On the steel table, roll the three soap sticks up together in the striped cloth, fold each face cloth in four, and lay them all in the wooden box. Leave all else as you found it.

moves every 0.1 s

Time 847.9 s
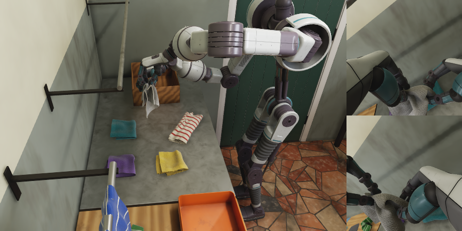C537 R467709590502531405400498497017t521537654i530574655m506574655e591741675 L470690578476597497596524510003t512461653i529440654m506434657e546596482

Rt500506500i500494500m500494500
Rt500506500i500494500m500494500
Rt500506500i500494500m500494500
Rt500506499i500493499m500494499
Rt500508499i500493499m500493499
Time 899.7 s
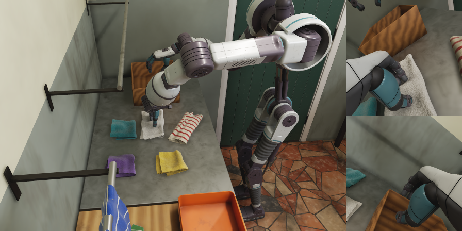C537 R475718655466594497406466491044t521526653i530590655m506591654e603730713 L475768595499600503512503401038t521472653i530414655m506414654e525630513

Lt500495500i500505500m500505500
Lt500495500i500505500m500505500
Lt500495500i500506500m500505500
Lt500495500i500506500m500505500
Lt500495500i500506500m500505500
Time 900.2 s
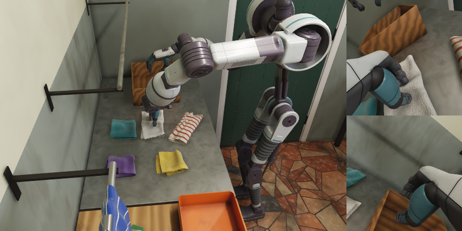C537 R475718655466594497406466491044t521526653i530590655m506591654e603730713 L475768595499600503512503401025t521466654i530421655m506421655e525630513

Lt500494500i500507500m500506500
Lt500494500i500507500m500506500
Lt500494500i500507500m500506500
Lt501494499i500508499m500506499
Lt500493499i500508499m500506499
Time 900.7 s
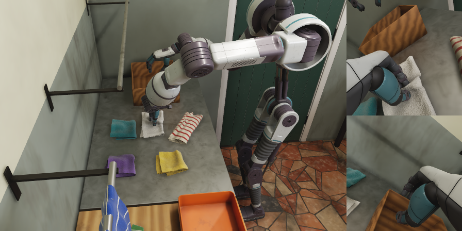C537 R475718655466594497406466491044t521526653i530590655m506591654e603730713 L475768595499600504512504401008t521459654i530431655m506429655e525630513

Lt500493499i500508499m500506499
Lt500499500i500507499m500505500
Li500505499m500506500
R500500500 Li499502499m500506499
Lt500495499i499504499m500502499
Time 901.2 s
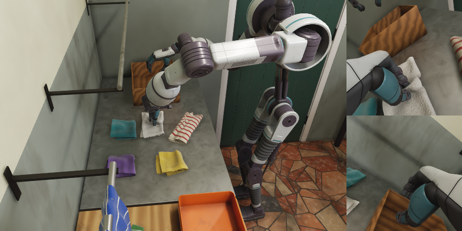C537 R475718655466594497406466491044t521526653i530590655m506591654e603730713 L475768595499600504512504401006t521460654i530435655m505435655e525630513

Lt501486497i499509497m501504498
Lt502477493i499515494m501506496
Lt503471490i499519492m501509495
hold
Lm501509496
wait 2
L500499500
L500497500
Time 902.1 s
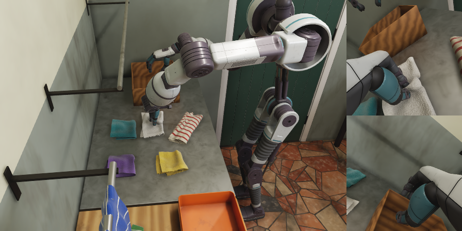C537 R475718655466594497406466491044t521526653i530590655m506591654e603730713 L475768595499600503512504401002t521458654i529435655m506435655e525629513

L500494500
L500490500
L499486500
L499485500
L500485500
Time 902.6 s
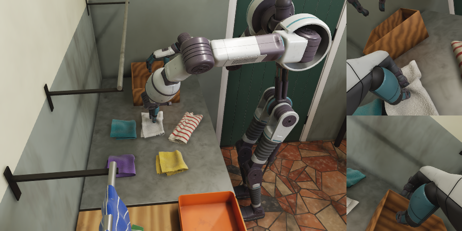C537 R475718655466594497406466491044t521526653i530590655m506591654e603730713 L475762595499600504512504401002t521458654i529435655m506435655e526624513

L499483500
L498480501
L499482501
L499488500500499500500
hold
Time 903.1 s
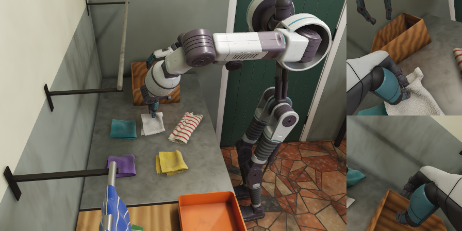C537 R475718655466594497406466491044t521526653i530590655m506591654e603730713 L474754595499600503513504401002t521458654i529435655m506435655e527617512

L500500500
hold
hold
hold
L500495500
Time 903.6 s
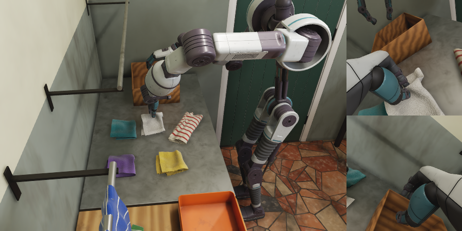C537 R475718655466594497406466491044t521526653i530590655m506591654e603730713 L474753595499600503513504401002t521458654i529435655m506435655e527617512

L499489500
L497483500501498500500
L498481500501497499500
L497478500501497500500
L496476501501497500500
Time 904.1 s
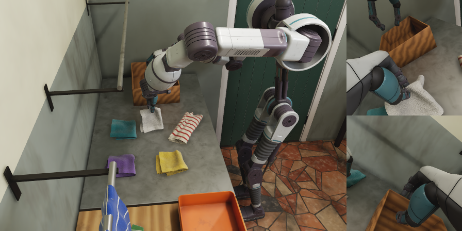C537 R475718655466594497406466491044t521526653i530590655m506591654e603730713 L473743595499600505517505402002t521458654i529435655m506435655e528610511

L496479501501496500500
L496481501501495500500
L496485500501495500500
L496489500502494500500
L495492500502493501500
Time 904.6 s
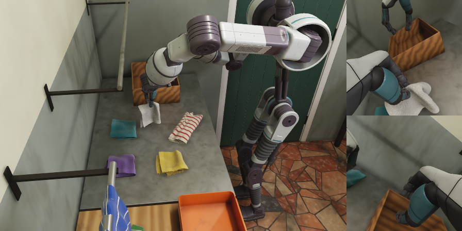C537 R475718655466594497406466491044t521526653i530590655m506591654e603730713 L471735595498600507527507404002t521458654i529435655m506435655e530603509

R500500500 L494493499501491501500
L494492500501488501500
L494493501502486501500
L494494500502485501500
L494495499502483501500
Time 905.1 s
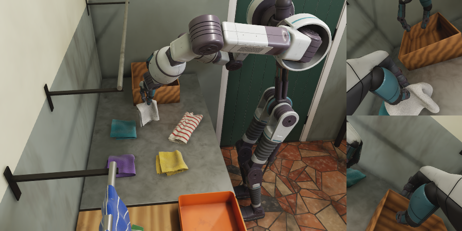C537 R475718655466594497406466491044t521526653i530590655m506591654e603730713 L467732595495599509549510413002t520458654i529436655m506435655e532601505

L493495500502482501500
L494496501502482501500
L494496500501481502500
L494497500501480502500
L494497501502481502500
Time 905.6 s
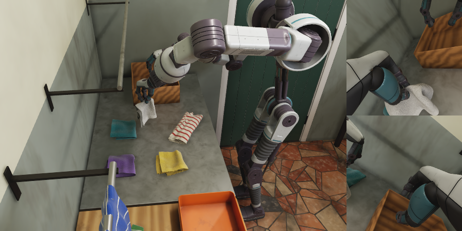C537 R475718655466594497406466491044t521526653i530590655m506591654e603730713 L463730596489599509575514436002t519458654i529436655m506435655e533603501

L494497500502482502500
L494498500501482502500e500518491
L494499500500483502500e500524490
L496501501500485502500e500528490
L496501501501485502500e500530491
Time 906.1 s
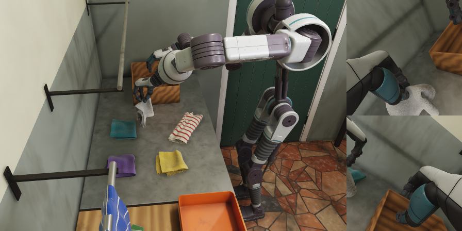C537 R475718655466594497406466491044t521526653i530590655m506591654e603730713 L460729596484598507591517461002t518458654i529436655m506435655e534613496

L495501501501484502500e499531494
L495502501500484502500e497525501
L495502501500485503500e495517508
L496502502500485503500
L496504503500485502500
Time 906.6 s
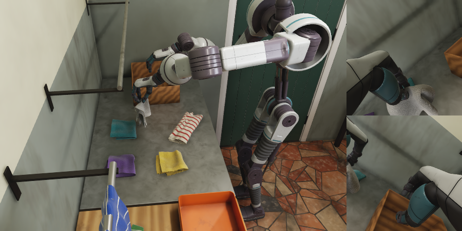C537 R475718655466594497406466491044t521526653i530590655m506591654e603730713 L457729596479598503597521489002t517457653i529437655m506434655e532624497

L496504502499486502500
L496503502499487502500
L497502502500489502500m500510495
L498503501500492502500e495504512
L498501501500494501500
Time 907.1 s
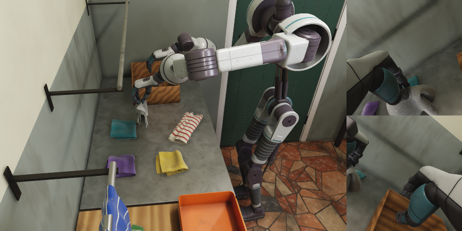C537 R475718655466594497406466491044t521526653i530590655m506591654e603730713 L455731597476597498597524508002t517457653i529437655m506434655e529629503

L499500501
hold
L500501499499500501500
hold
hold
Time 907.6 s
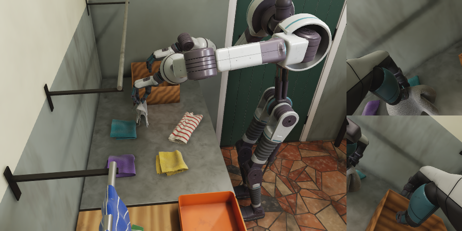C537 R475718655466594497406466491044t521526653i530590655m506591654e603730713 L455731597475597497596525510002t517457653i529437655m505434655e528629505

hold
hold
L500499500
hold
hold
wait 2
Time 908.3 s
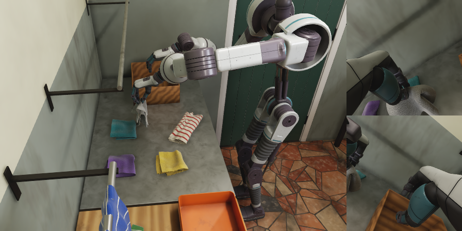C537 R475718655466594497406466491044t521526653i530590655m506591654e603730713 L455731597475597497596525510002t517457653i529437655m505434655e528629505

hold
hold
L500502501497499500500
L501503502493498502500
L502506503491497503500
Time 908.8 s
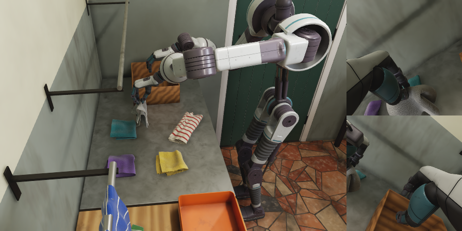C537 R475718655466594497406466490044t521526653i530590655m506591654e603730713 L455731597474596492596526510002t517457653i529437655m505434655e527629508

L502508503490497504500
L502510502490497504500
L504511502492497505500e495516516
L506514501494498507500e498526508
L508517501496499508500e500528505
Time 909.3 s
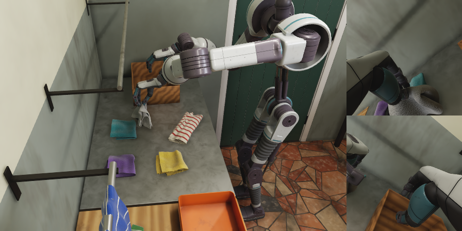C537 R475718655466594497406466491044t521526653i530590655m506591654e603730713 L457737597467592477593536510001t517457653i529437655m505434655e525637516

L509516501497500508500i500518492e502529502
L511515501498500507500e505531498
L513516500499500506500e504527498
L513513501500500505500i493514494
L513512501500500504500i492512495
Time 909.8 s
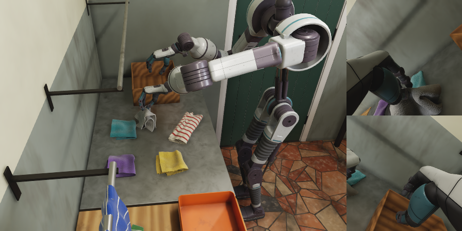C537 R475718655466594497406466491044t521526653i530590655m506591654e603730713 L462744598456586475588547509000t519456653i535440654m505436655e526650516

L514512502500500504500i493514494
L515511502500500504500t506474491i497516493
L516511502500501503500m501509496e501509503
L515511501501501503500
L514511501501501503500i493513494e506518496
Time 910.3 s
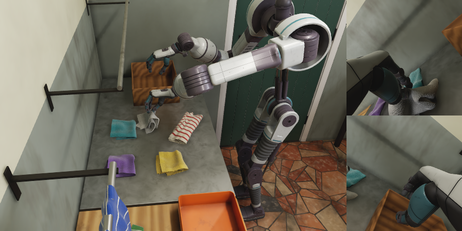C537 R475718655466594497406466491044t521526653i530590655m506591654e603730713 L469750599450584476585553509000t519456653i537441654m505436655e527656517

L515512500501501502500e509526490
L515512500502502502500
L515511500502502502500t506474491i495515493
L513510501502501502500
L513510502502501502500
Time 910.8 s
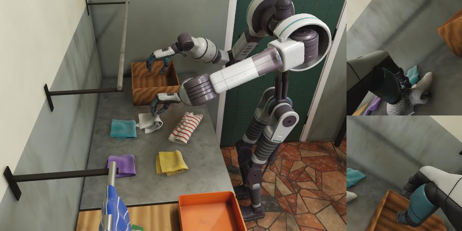C537 R475718655466594497406466490044t521526653i530590655m506591654e603730713 L477755599447582480583556509000t517455653i534439654m505436655e531665514

L513511501502502501500
L513509501502502501500e503506499
L514510500502501500500e503506500
L514511501502501500500e503507499
L513511501502502500500
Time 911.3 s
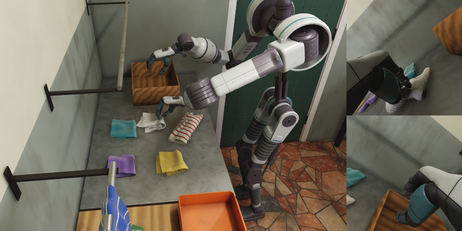C537 R475718655466594497406466490044t521526653i530590655m506591654e603730713 L484761600445582485582556509000t517455653i534439654m505436655e532670513

L511509501502502500500
L510507501502501500500e508513493
L508507500e510516491
L506505499501501500500e509514491
hold
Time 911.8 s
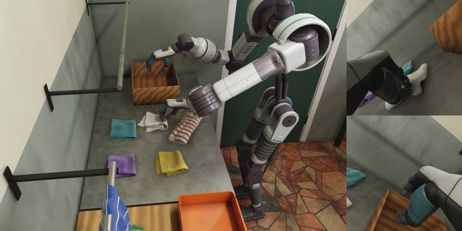C537 R475718655466594497406466490044t521526653i530590655m506591654e603730713 L489764600445583488582556509000t517455653i534439654m505435655e536676510

L501501500
hold
hold
L497497500501500499500
L493493499502501499500
